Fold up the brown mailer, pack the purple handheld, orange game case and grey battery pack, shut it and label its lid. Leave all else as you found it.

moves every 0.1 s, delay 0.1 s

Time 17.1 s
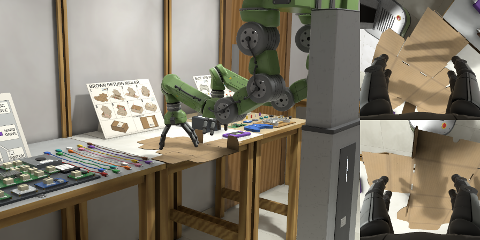C510 R540603751497600499443498418126t518426647i518574647m482574646r482426646e610563720 L498610709513599507403511522126t518574647i518426647m482426646r482574647e546564655

R499535495500508498500 L495505494519533506500
R498536494 L496505496516527505500
R497529496 L496503497511519503500
R499521498 L498502498506510502500
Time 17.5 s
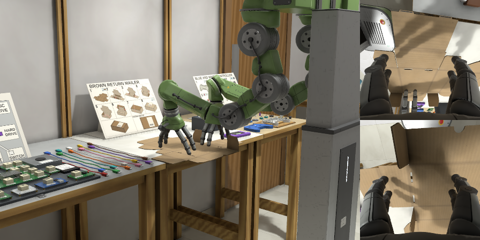C510 R540616749501600499432500426126t518426646i518574647m482574646r482426646e609567720 L496612707514595526422494562126t518574647i518426647m482426646r482574647e549568648

R500515499
R501508500
Rr500501501 L501499500500500500500
Rt500501501m500500501
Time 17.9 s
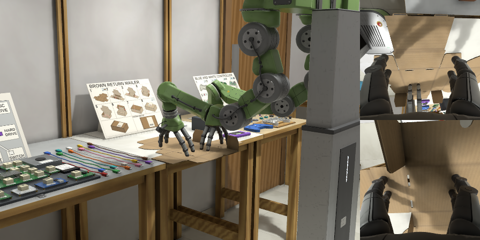C510 R540620749500600500433500426126t518425646i518574646m482574646r482425646e610569719 L496612707514595529426491566126t518574647i518426647m482426646r482574647e550568647

Rr500502501
Rt500502501r500502501
Rm500499500
Rr500502501
L501500501
Rt500502500r500503501
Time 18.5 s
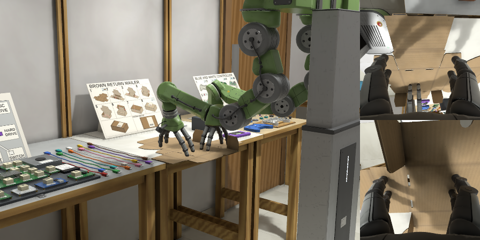C510 R540620749500600500433500426126t518425647i518574646m482574646r482425646e609569719 L496612707515595529426491567126t518574647i518426647m482426646r482574647e549568647

hold
Rt500503501
Ri500500501m500499501
Lt500511494i500489494m500487494r500513494
Ri500499501r500503502 Lm500482490r500518490
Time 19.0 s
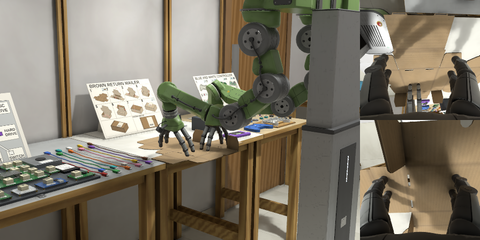C510 R540620749500600500433500426126t518426646i518575647m482575646r482425646e609569719 L496612707515595529426491567126t518575646i518425647m482425646r482574647e549569647

Rm500498501 Lm500482490r500518490
Ri500499500 Lm500485490r500517489
Lm500490492r500511492
Lm500494495
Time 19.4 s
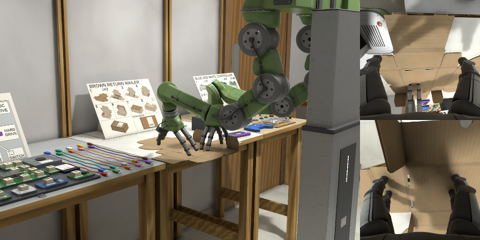C510 R540620749500600500433500426126t518426646i518574647m482574647r482425647e609569719 L496612707515595529426491567126t518585641i518415641m482403634r482597634e549568647

Rr500504501
Ri500499500
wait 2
R502506499502499502500m500498500 L499506500501500501500
R503506498505499506500 L499513501502500502500
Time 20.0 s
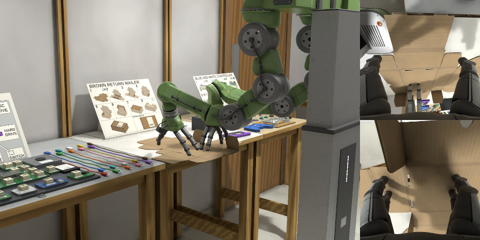C510 R540620749500600500433500426126t518426646i518574646m482574647r482426646e610569719 L496612707515595529426491567126t518585641i518415641m482399630r482601631e549568647

R503506498507500508500t500503502 L499518501502500503500
R504506498507500508500i500498501 L499519501502500504500
R503506499505500507500m500498501 L499518501503499504500
R502506499504500505500t500504501 L499515501
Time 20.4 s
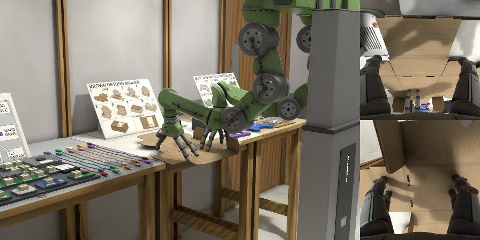C510 R540620749490599509433500426126t519426647i518575646m482574646r482426647e616572716 L495619707511594531426487566126t518585641i518415641m482399630r482601631e551571646

L501509503501500502500
L503504505
L505501506
L505499505
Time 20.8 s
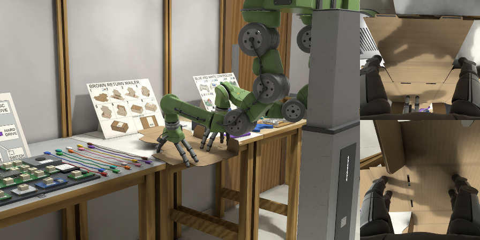C510 R540620749486598513433500426126t519426646i518575646m482574646r482426647e619573714 L495623709508594533427483566126t518585641i518415641m482399630r482601631e553573645

R501507500498499499500t499504501 L504495504499500498500
R501507501497499497500 L503492503498500496500
R500506501495500494500i500498501m500498501 L503490503496500495500
R500506501493500493500 L503489505494500494500
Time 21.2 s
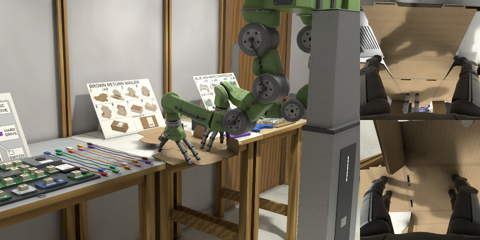C510 R540620749488599511433500426126t519426646i518574646m482574646r482426647e618573715 L497622710510594532426486566126t519585641i518415641m482399630r482601631e552572646

R500506501493500492500t500504502 L505489509494500493500t500500501
R500506501493500492500i500498501m500498501 L507489512494500493500
L511486514496500495500i500501501
Ri500498501 L514484516i500502502
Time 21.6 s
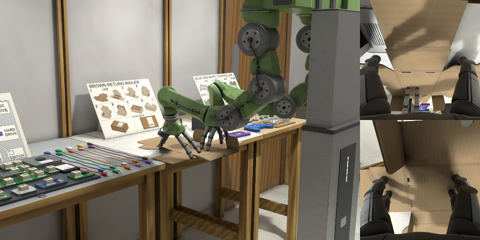C510 R540620749499600501433500426126t518425646i518574647m482573647r482426646e611570719 L498617712519595524425498566126t520586641i518413640m482399630r482601631e547569651

L515484515
Rt500505502 L514486515e502494505
L514491516i500501500e502495505
Rm500498501 L514495517i500496497
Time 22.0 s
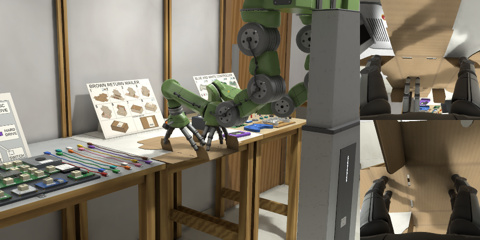C510 R540620749500600500433500426126t518426647i518574647m482574647r482426647e610569719 L504611718520595523425500566126t519586641i518415642m482399630r482601631e547567654

L515499516i500494495
L515503516i500494495
L514508515i500497497
L512512514i500501500
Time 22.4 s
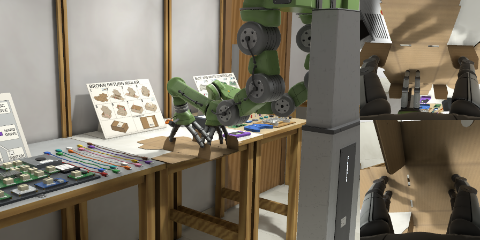C510 R540620749500600500433500426126t519426647i518574647m482574647r482426647e610569719 L510611725520595522425500566126t519585641i518411638m482399630r482601631e548566656

L510514511
L508515508
L505513505
L503511503
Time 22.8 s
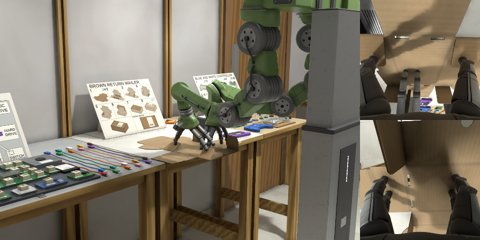C510 R540620749500600500433500426126t519426647i518574647m482574647r482426647e610569719 L514616730520595522425501567126t519586641i518410637m482399630r482601631e549568657

Rt499504501 L502507501
hold
hold
R502506499499499499500t500504501
